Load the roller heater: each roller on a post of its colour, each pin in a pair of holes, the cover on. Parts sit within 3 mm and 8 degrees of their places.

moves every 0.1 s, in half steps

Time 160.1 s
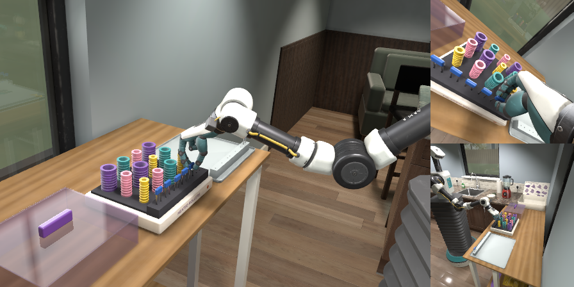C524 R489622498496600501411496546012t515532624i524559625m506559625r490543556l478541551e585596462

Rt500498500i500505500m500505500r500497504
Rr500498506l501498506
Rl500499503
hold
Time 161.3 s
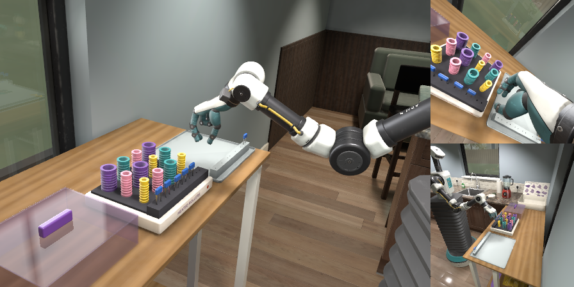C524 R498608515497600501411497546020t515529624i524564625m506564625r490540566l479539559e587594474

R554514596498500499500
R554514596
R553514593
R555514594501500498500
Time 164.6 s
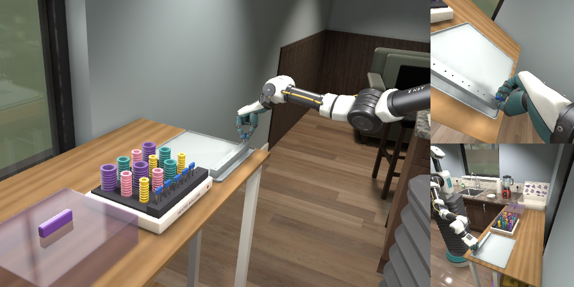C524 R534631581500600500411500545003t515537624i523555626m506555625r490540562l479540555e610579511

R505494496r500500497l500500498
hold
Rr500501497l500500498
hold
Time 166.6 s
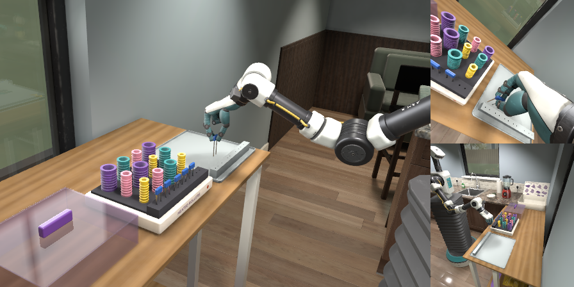C524 R505612528500600500410500544003t515536624i524554626m506555625r490543556l478542551e595593487

R450486402
R455488412
R463492426
R479504454500498500500
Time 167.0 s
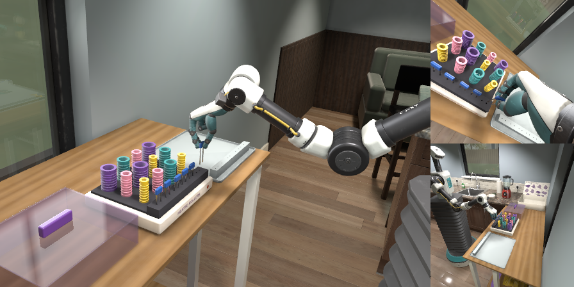C524 R494611508500600500410500543003t515536624i524554626m506555625r490543556l478542551e586593472

R492512479
R500510493
R502502497
hold
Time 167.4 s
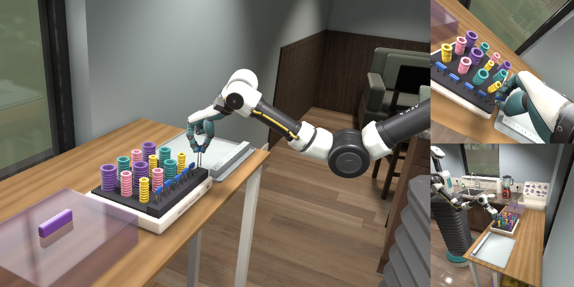C524 R494613507500600500410500543003t515536624i524554626m506555625r490543556l478542551e585593470

hold
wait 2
R501496498
R500496500
hold
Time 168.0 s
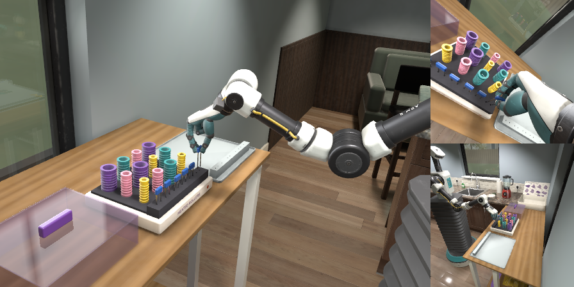C524 R493613507500600500410500543003t515536624i524554626m506555625r490543556l478542551e585593470

hold
hold
R504500498502502501500
R504502498501504503500
R502504497501506503500
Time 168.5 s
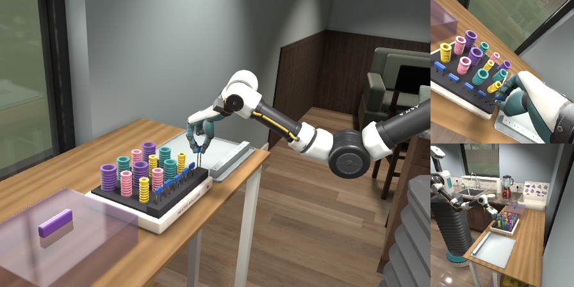C524 R494614507500600500410499544003t515536624i524554626m506555625r490543556l478542551e586594470

R501504498501506503500
R502506497
R502506497502504501500
R502508497
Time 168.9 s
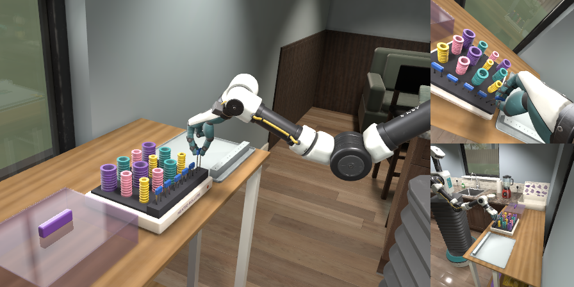C524 R493615507498600501412498547003t515536624i524554626m506555625r490543556l478542551e586595469

R502508497
hold
hold
hold
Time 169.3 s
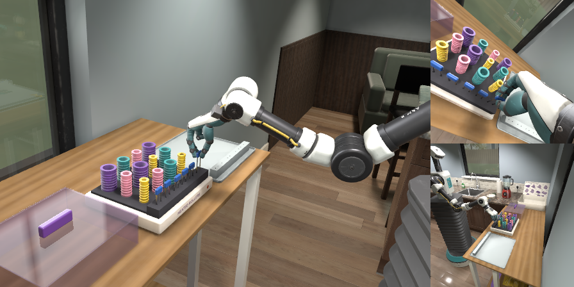C524 R493617507498600501412498548003t515536624i524554626m506555625r490543556l478542551e587595468

R501506498
R501518498
R502522497
R502516497t502510497i498494498m500495498
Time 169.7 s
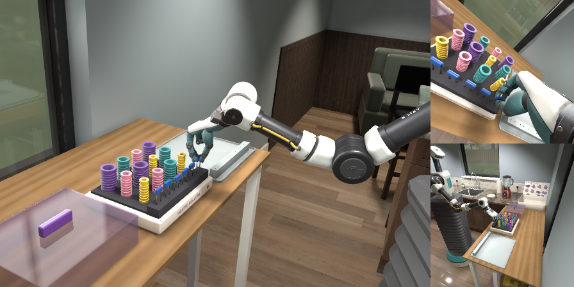C524 R493621507498600501412498548003t515536624i524554626m506555625r490543556l478542551e587596468

R501508498t500504499i499498499m500498499
R503502499t500499500i500501500m500501500
Rt500497500i500503500m500503500
Rt500495500i500505500m500505500
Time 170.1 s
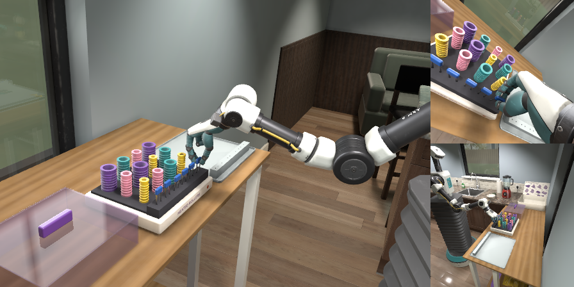C524 R493622507498600501412498548008t515534624i524557626m506557626r490543556l478542551e588597468

R502496497t500494500i500508500m500507500r500498504l500498504
Rt500498500i500505500m500505500l500499503
Rm500502500r500498507l501498506
Rr500499504l501500503
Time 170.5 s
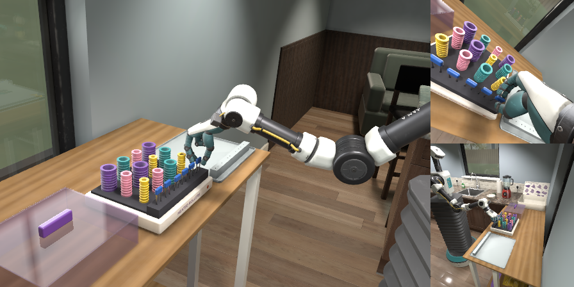C524 R493622507498600501412498548017t515531624i524563626m506563626r490541561l478540556e588597468

R501494498r500500504l500500503
R501486498r500500502l500500502
R502476497r500500502
R502462497r500500502
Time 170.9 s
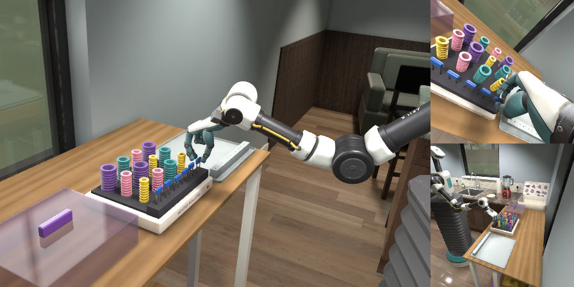C524 R493619507498600501412498548016t515531624i524563626m506562625r490541565l478540558e587596468

R501456498l501500501
R501462498r500499501
R504474498l500499501
R504486498l500499501
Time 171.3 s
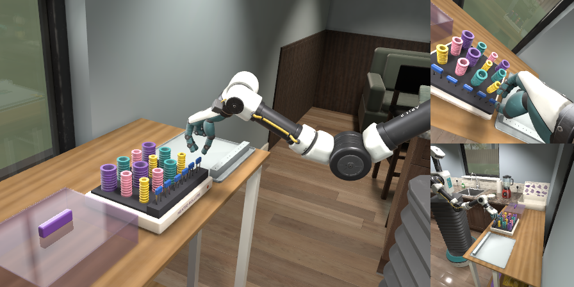C524 R494613507498600501412498548016t515531624i524563626m506562625r490540566l478539559e586594469

hold
hold
hold
B505501504
B514503512
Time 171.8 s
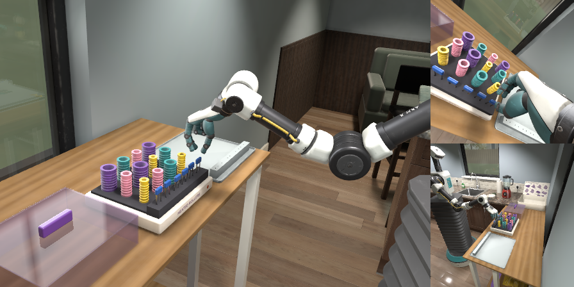C524 R492612506498600501412498547016t515531624i524563626m506562625r490540566l478539560e585594469

B523506520
R489502495 B531508527
B537509532
B541510536
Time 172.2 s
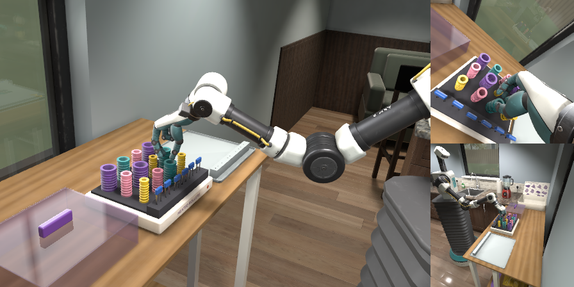C524 R468613491498600501408498539016t515531624i524563626m506562625r490540566l478539560e566594462

B540510536
B539510535
B534508530
R508492498499500502500 B529507525
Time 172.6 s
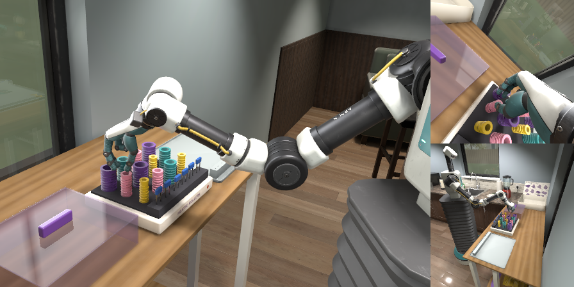C524 R446613473498600501405498531016t515531624i524563626m506562625r490540566l478539560e544594453

R507494500 B520505518
B511503510
hold
hold
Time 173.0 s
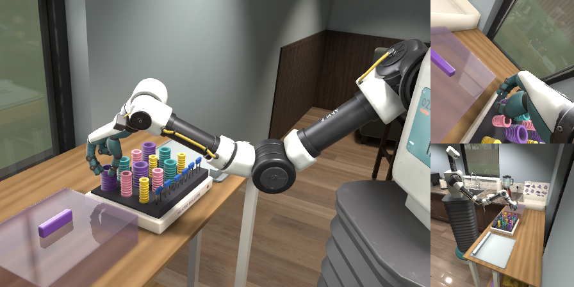C524 R438613466498600500404498527016t515531624i524563626m506562625r490540566l478539560e537595449

hold
hold
hold
hold
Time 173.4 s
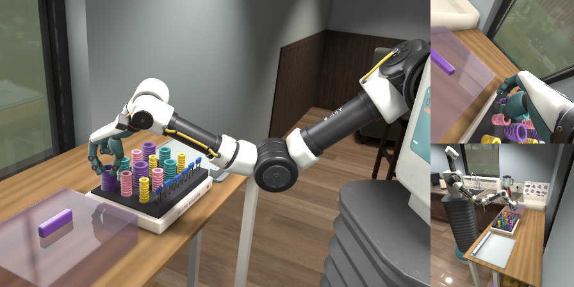C524 R438613466498600500404498527016t515531624i524563626m506562625r490540566l478539560e536594449

hold
hold
hold
hold
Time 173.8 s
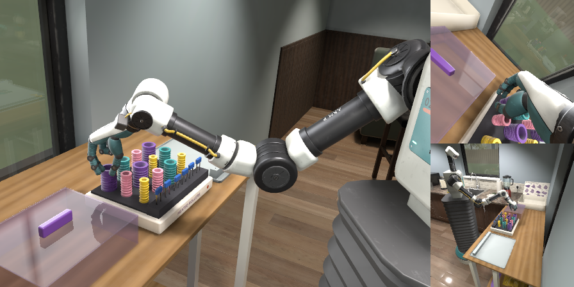C524 R438613466498600500404498527016t515531624i524563626m506562625r490540566l478539560e536594449

R498496485500502500500t500494500i500506500m500506500
R489496468500504500500
R477496442500508500500m500505500
R471496421501510498500
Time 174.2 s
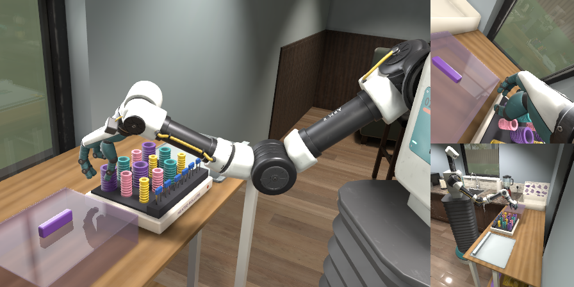C524 R435613458498600500405498531028t515525624i524568626m506568626r490540566l478539560e534593443

R466496406501512498500
R465496404500514500500
R465496404500514500500
R466496406500512500500
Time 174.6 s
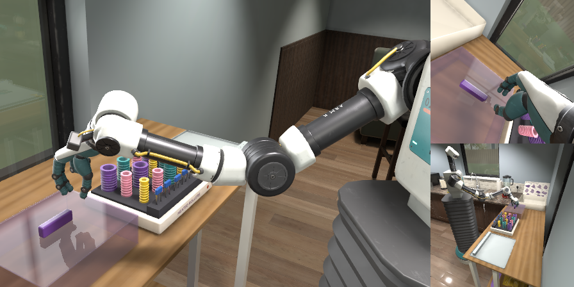C524 R428613440499600500408499539028t515525624i524569626m506569626r490540566l478539560e528585428

R470496419500510500500
R477500434500510500500
R487506457
R495510478500502500500
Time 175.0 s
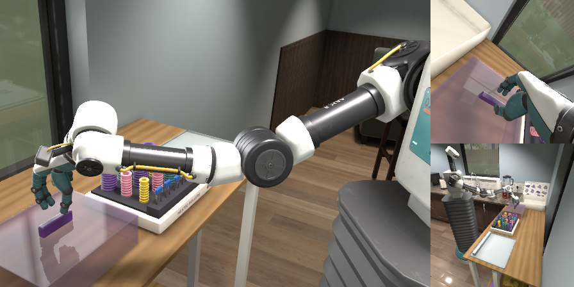C524 R422614426500600500411500545028t515525624i524569626m506569626r490540566l478539560e524575420

R500506493
hold
hold
R504506498
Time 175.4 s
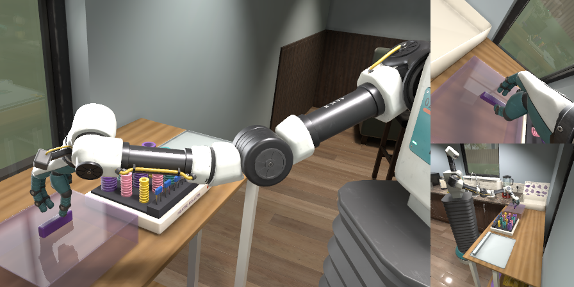C524 R422615426500600500411500545028t515525624i524569626m506569626r490540566l478539560e524575419

R504518498500502500500
R504530498
R503532499t500505500i500494500m500494500
R503528499
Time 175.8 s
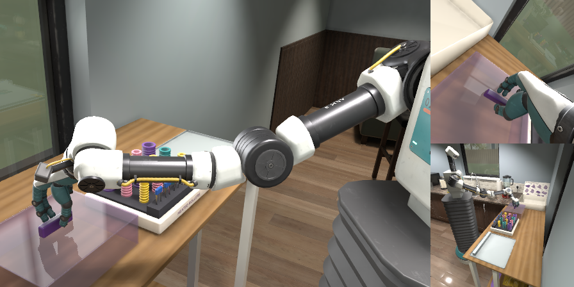C524 R422622425500600500411500546023t515527624i524566626m506566626r490540566l478539560e524576420

R503516499i500494500m500494500
Rt500504500i500494499m500494499
R503498499i500494500m500494500
Rt500504500i500498500m500499500
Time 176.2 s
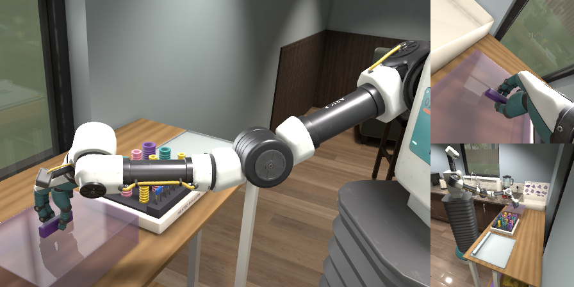C524 R422624426500600500411500546013t515531625i524559626m506559626r490540566l478539560e524576420

Rt500504499i499498499m500499499
Rt501513496i498495498m500495497r500501498l501501498
Rt502520492i498490496m499490495r500500497
Rt502521492i498489496m499490495r500500497l501500497
Ri498488496m499489495r500500497l500500497
Rr500500497
